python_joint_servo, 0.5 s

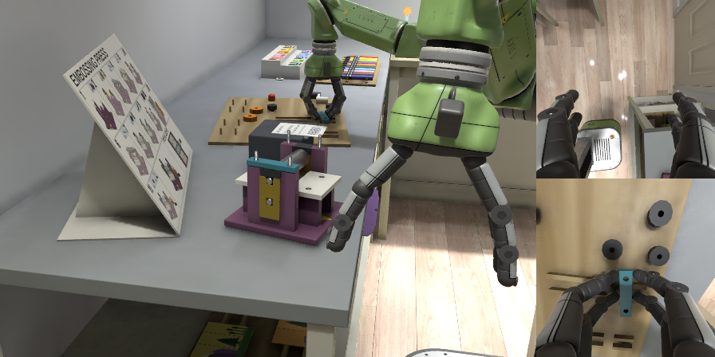R joints 21 -19 76 47 132 132 -88, 462 -348 827, 0 -1 -100, -95 -32 0, 18, tips 18 -16 147, 18 18 147, -18 19 147, -18 -18 147. L joints 69 -14 81 58 122 145 -131, 246 628 969, 8 23 -97, 99 -7 7, 126, tips 18 74 147, 18 -74 147, -18 -74 147, -18 74 147. Torso joints 672. Base. Camera 276 1134 1229, 20 -91 -36, -98 -22 0
right.servo_j([0.374, -0.337, 1.331, 0.827, 2.298, 2.297, -1.542])
right.gripper.move(0.018)
right.move_thumb(0.018, -0.016, 0.147)
right.move_index(0.018, 0.018, 0.147)
right.move_middle(-0.018, 0.019, 0.147)
right.move_ring(-0.018, -0.018, 0.147)
left.servo_j([1.204, -0.237, 1.418, 1.015, 2.126, 2.535, -2.281])
left.gripper.move(0.126)
left.move_thumb(0.018, 0.074, 0.147)
left.move_index(0.018, -0.074, 0.147)
left.move_middle(-0.018, -0.074, 0.147)
left.move_ring(-0.018, 0.074, 0.147)
torso.move(0.672)
base.move(0.000, 0.000, 0.000)

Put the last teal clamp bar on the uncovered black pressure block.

right.servo_j([0.372, -0.333, 1.331, 0.825, 2.297, 2.299, -1.541])
right.gripper.move(0.001)
right.move_thumb(0.018, -0.012, 0.147)
right.move_index(0.018, 0.010, 0.146)
right.move_middle(-0.018, 0.012, 0.147)
right.move_ring(-0.018, -0.013, 0.146)
base.move(0.000, 0.000, -0.001)
